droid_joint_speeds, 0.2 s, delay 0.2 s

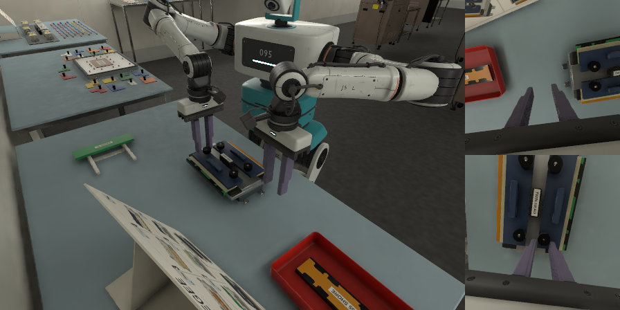R joints 114 14 -112 96 -67 73 -3, 429 -26 920, 0 0 -100, 97 -22 0, 29. L joints 108 51 -100 99 101 -93 -148, 469 265 958, 0 0 -100, -25 -97 0, 41. Torso joints 314. Base. Camera 915 506 1404, -62 -52 -59, -65 76 0

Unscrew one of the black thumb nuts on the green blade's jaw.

[-0.05, -0.14, 0.03, -0.22, 0.02, 0.05, -0.06, 0.78, 0.00, -0.02, 0.00, 0.00, 0.00, 0.00, 0.02, 0.68, 0.000, 0.000, 0.000, 0.00]
